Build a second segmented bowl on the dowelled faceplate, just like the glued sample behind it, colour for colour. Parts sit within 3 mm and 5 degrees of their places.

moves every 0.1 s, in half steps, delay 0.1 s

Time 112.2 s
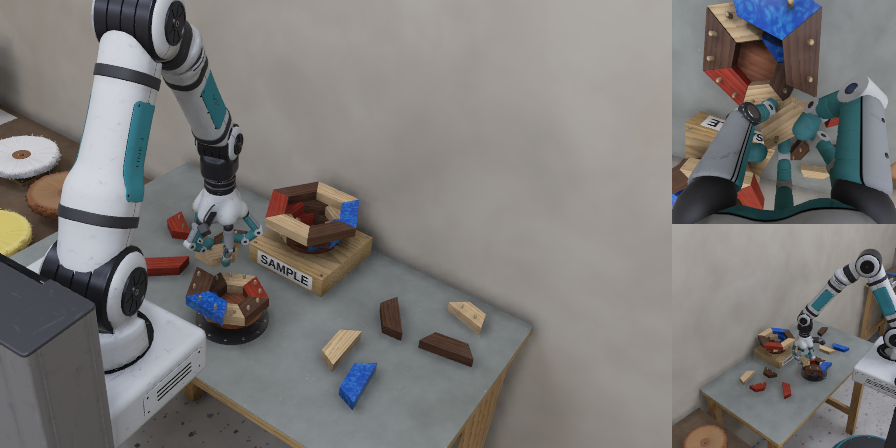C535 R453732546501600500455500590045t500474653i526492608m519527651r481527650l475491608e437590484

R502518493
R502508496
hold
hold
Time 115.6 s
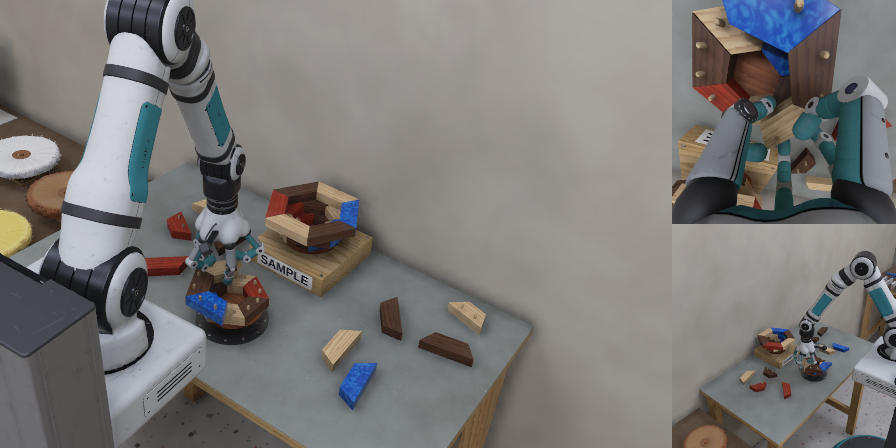C535 R455740543500600500457500590053t500470653i526492608m521530651r479530650l475491608e439593488

Rt500497499m502502499r498502499
Rt500497499
Rt500497499m502502499r499502499
Rt500497499r500501499
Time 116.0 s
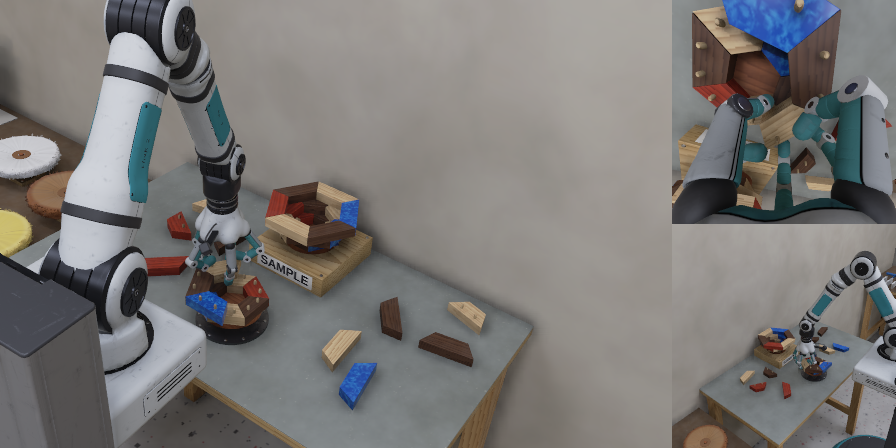C535 R455740543500600500457500590059t500466651i526492608m523532650r477532648l475491608e439593488

Rt500497499m501502499r500500499
Rt500497496m499498498r501499499
R500490497
R500480497
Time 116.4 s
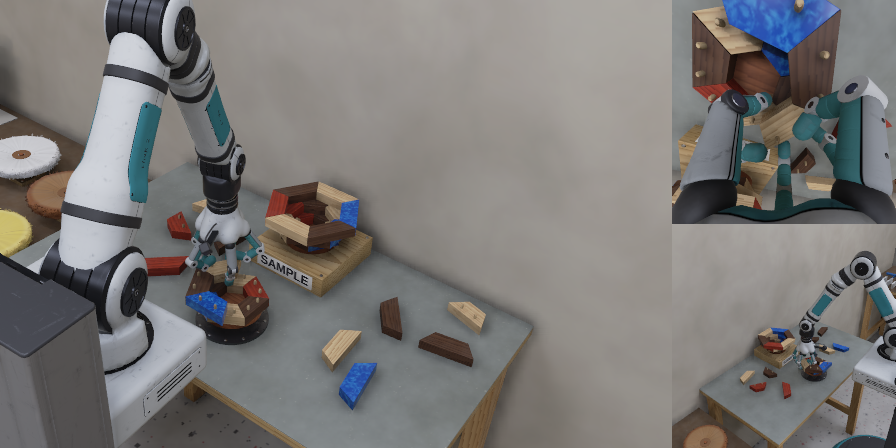C535 R455740543500600500457500590062t500463649i526492608m524533648r477532647l475491608e439593488

R500466497
R499458498500502500500
R493460510500512500500
R484466525500524500500
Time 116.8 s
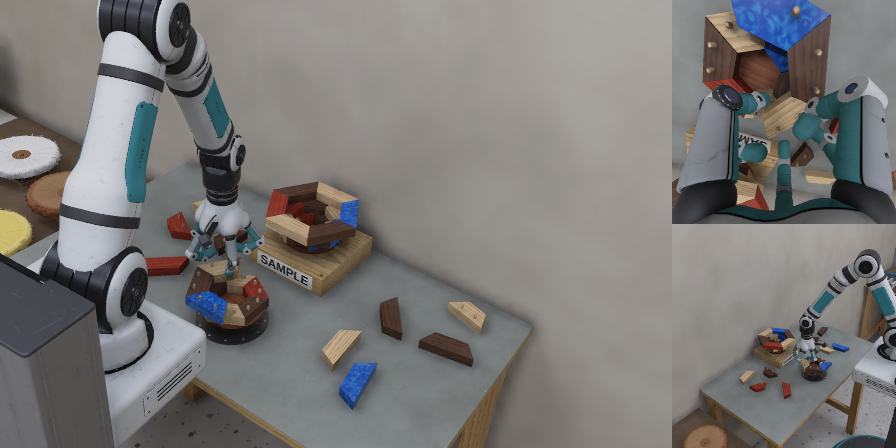C535 R454734543501600500458500591062t500461647i526492608m523531647r477532647l475491608e438590483

R474478542500536500500
R467490555501546502500
R461502567501556502500
R457510576500562500500
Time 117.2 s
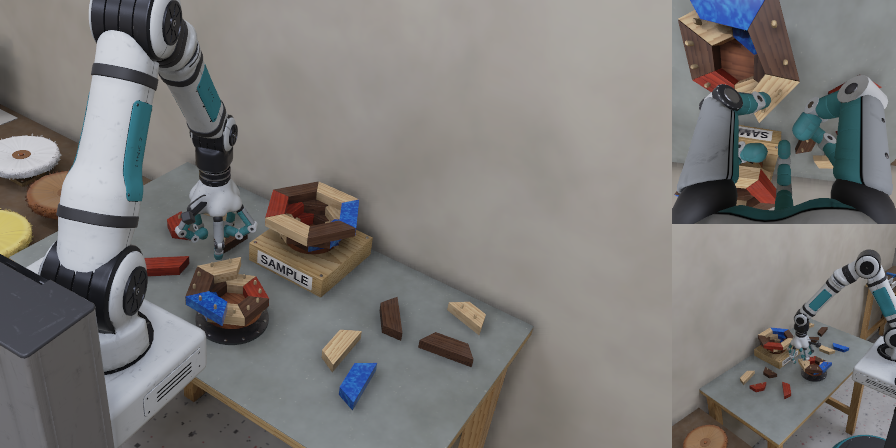C535 R449729552501600500481500598062t500461647i526492608m523531647r477532647l475491608e435590485

R452516582500566500500
R448522587501570502500
R447526588501570502500
R448528587503570500500
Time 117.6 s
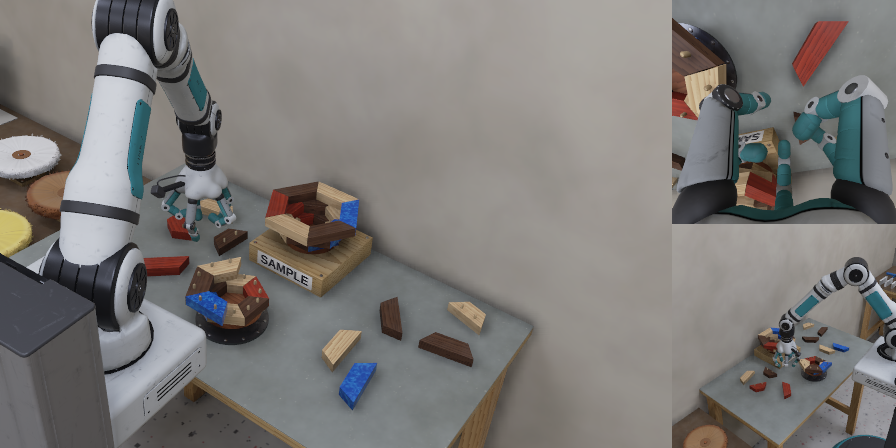C535 R439733570501600499529500596062t500461647i526492608m523531647r477532647l475491608e432599497

R450530586503568500500
R453530581503566500500
R457528573503560500500
R461524565503552500500
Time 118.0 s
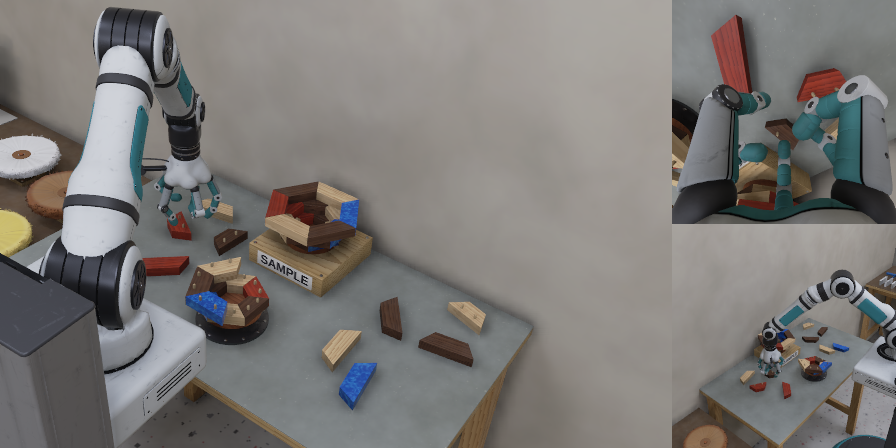C535 R428739589501600499572500570062t500461647i526492608m523531647r477532647l475491608e427612510

R469520551503542500500
R478516537501532502500
R489508518501516502500
R496500505
